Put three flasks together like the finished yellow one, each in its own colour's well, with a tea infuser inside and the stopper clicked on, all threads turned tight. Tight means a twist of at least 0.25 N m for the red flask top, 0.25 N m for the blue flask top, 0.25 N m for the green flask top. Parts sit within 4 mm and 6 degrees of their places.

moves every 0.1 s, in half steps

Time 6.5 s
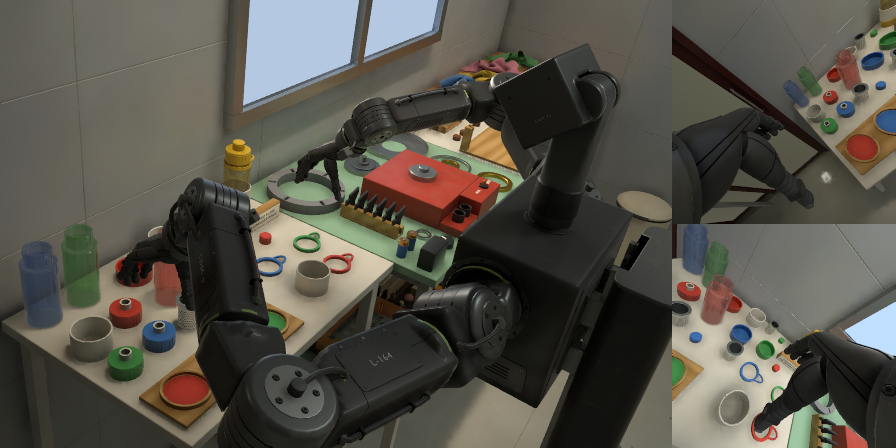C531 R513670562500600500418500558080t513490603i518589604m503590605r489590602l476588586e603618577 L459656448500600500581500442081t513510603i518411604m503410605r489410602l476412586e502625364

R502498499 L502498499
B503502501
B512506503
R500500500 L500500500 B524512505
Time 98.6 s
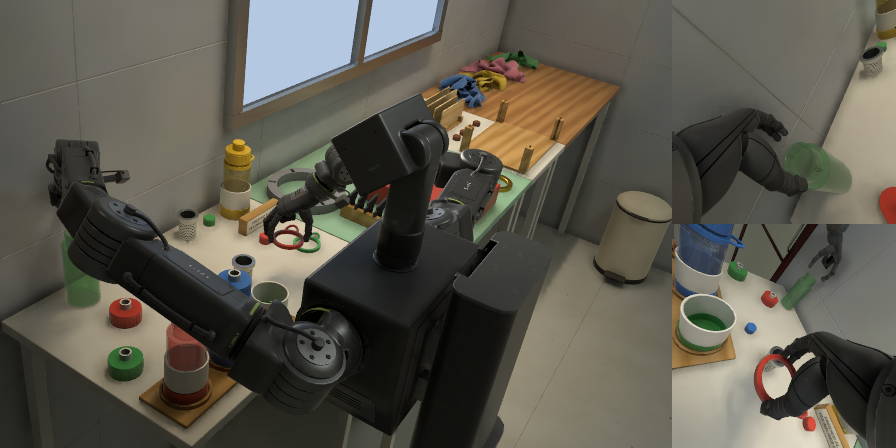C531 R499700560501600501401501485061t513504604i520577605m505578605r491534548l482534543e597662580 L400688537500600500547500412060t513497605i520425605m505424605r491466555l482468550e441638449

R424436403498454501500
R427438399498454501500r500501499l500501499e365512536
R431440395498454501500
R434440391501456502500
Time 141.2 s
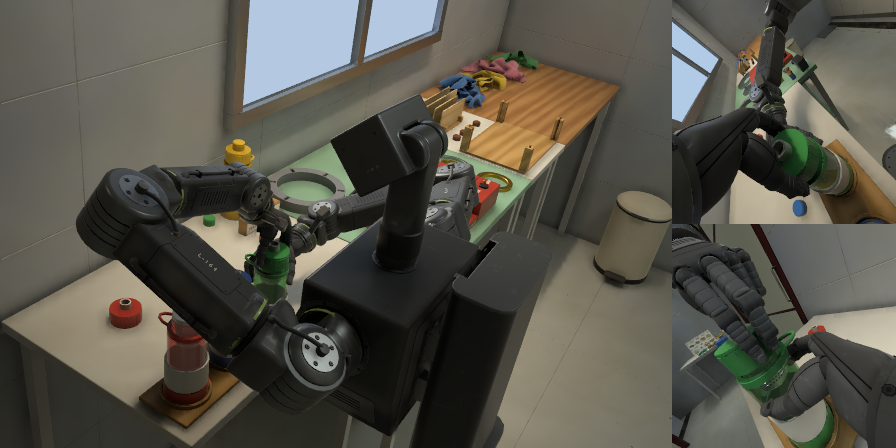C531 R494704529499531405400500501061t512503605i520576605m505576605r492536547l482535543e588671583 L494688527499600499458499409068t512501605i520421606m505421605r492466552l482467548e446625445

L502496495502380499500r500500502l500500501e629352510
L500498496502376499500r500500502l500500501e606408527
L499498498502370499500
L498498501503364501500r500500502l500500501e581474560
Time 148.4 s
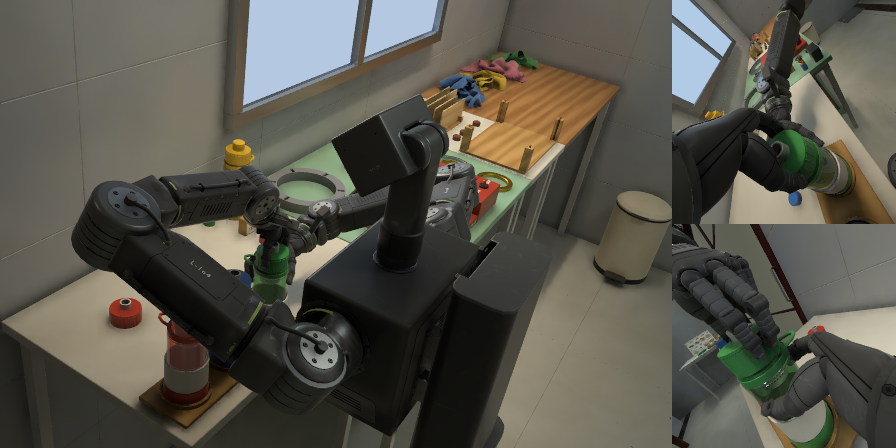C531 R494704529498531405400500502061t512503604i520576606m505576605r492536547l482535543e588671583 L494689527499600499456499410054t514495605i520428605m505427605r492466548l482466543e443630445

L500500500501614497500r500499499l500499500
L501500497501592497500
L501500497501572497500e499558531
L501500497501560497500t496469494r499499499
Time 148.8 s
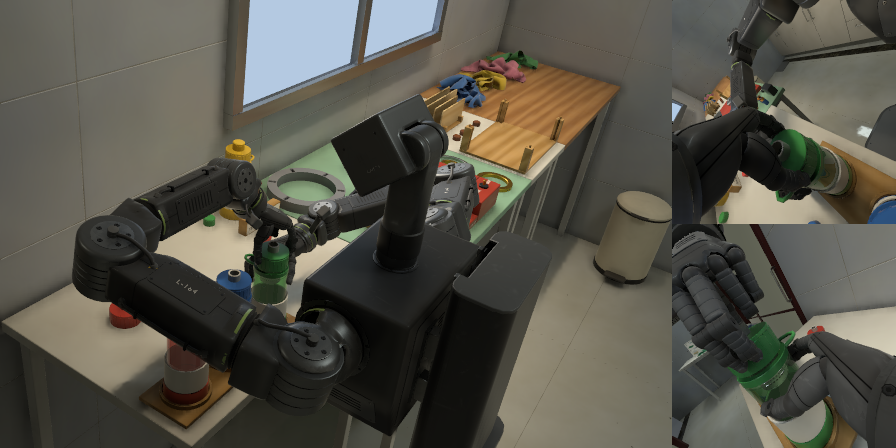C531 R494704529498531405400500502060t512503604i520576606m505576605r492536547l482535543e588671583 L494689527499600500416500446054t519494605i519427605m504428605r492465547l482465543e439646450

L501500497499550498500e509522529
L501500497500540500500t490469494i500516499m502514497
L501500497500526500500t488468493
hold
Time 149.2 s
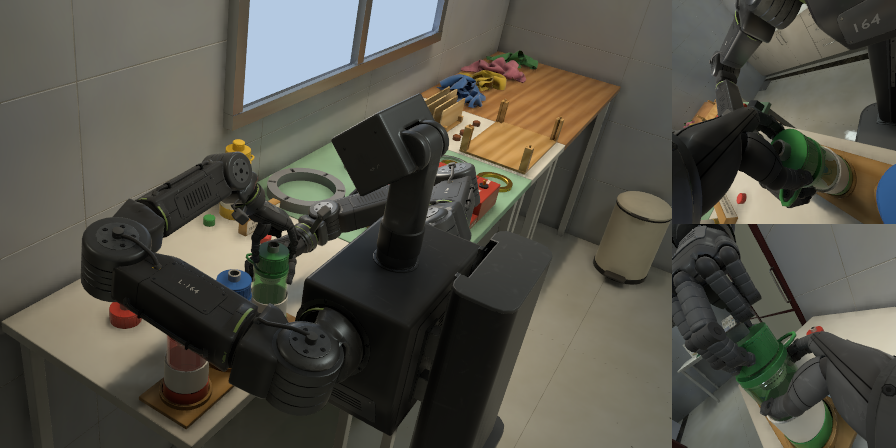C531 R494704529497531405400500503060t513503604i519576606m505575605r492536547l482535543e588671582 L494689527500600500407500464054t520494605i519427606m504429605r491464547l482465543e441649454

Lt485468493
hold
Lt484468493i501516498
Rt500526497i500486500m501488499 Lt482470494i501515499m502513498
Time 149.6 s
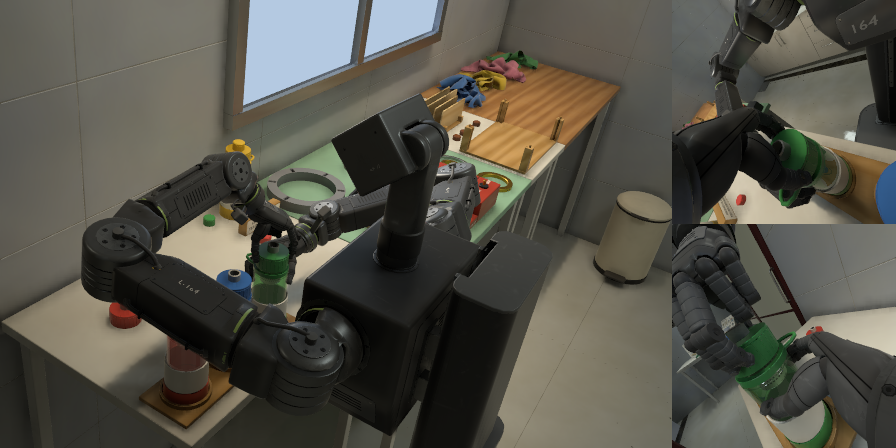C531 R494704529497531405400500503060t513503604i519576606m505575605r492536547l482535543e589671582 L494689527500600500407500464054t519494605i519428605m504429605r491464547l482465543e441650454

Rt500510500i500495500m500495500 Lt483473494i501513499m502512498
R501498497t500499500i500501500m500501500 Lt490479498i501509500m501509499
Rt500499500i500501500 L502500499500502500500t496492500i500503500m501504500
Rt500499500i500501500m500502500 L502500499500500500500t504500500i499499500m499501500
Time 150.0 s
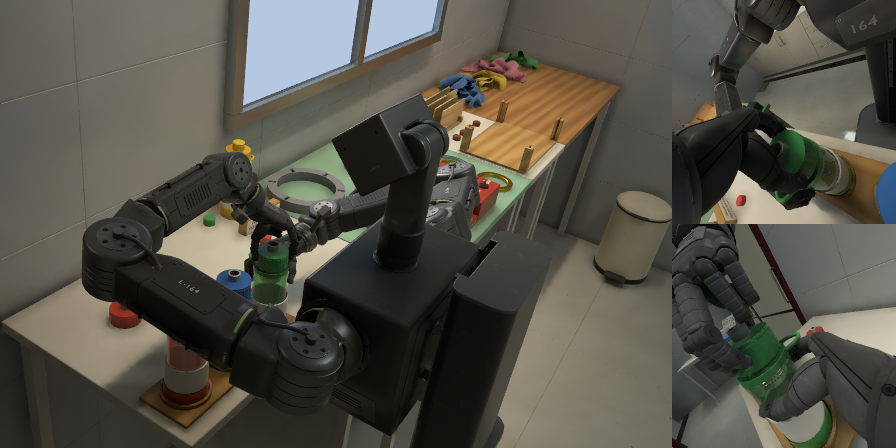C531 R494704529498531405400500502064t513501604i519579605m504577605r492536547l482535543e588671582 L494689527500600500406500465056t515496605i521427605m505427606r491464547l482465543e441650454

Rt500498500i500501500m500501500 Lt505501500i499498500m499500500
R502500499t500495499i500505500m500504500r500500501l500500501 Lt503501500i499498500m499499500
R501500513t500490499i500510499m501510500l500499503 L499484498t501501500i499498500m500498500
R501500532t500492499i501508499m501508500r500498505 L497464499t500505500i499495500m500495500r500500501l500500501
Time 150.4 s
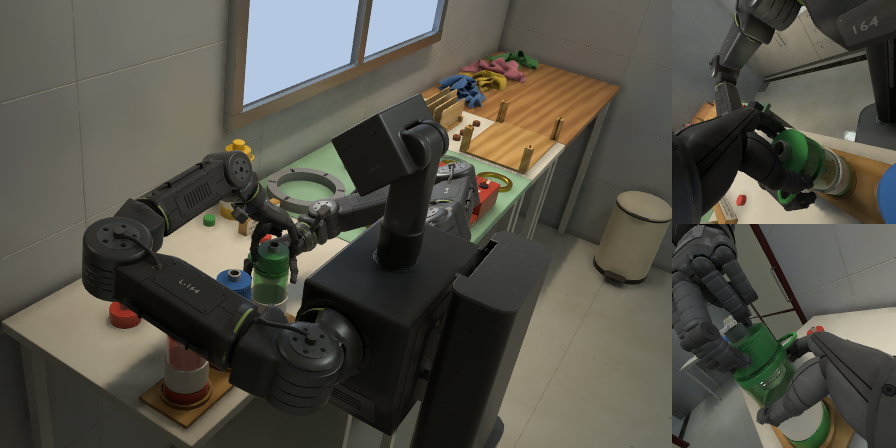C531 R494704530499531405400500501079t513493604i519587605m505584605r492536548l482534544e588671583 L494688527500600500407500464061t519498605i520424605m504425606r491464547l482465543e441650454

R502498554t500496500i501503500r500499503l501498504 L482436504t497506500i500493500m501493500r500501504e507470501
R502498569i500499500m500501500r500497504l500500503 L465422511500502500500t495504500m501496500r500501503l501502504e512456501
R501498567i500498501r500498503 L435438522500504500500t495501500i500499500r500501505l500501503e513460505
R499498557l500500501 L412474533500504500500t496497500i500502500m501502500r500501506l501501505e512478512
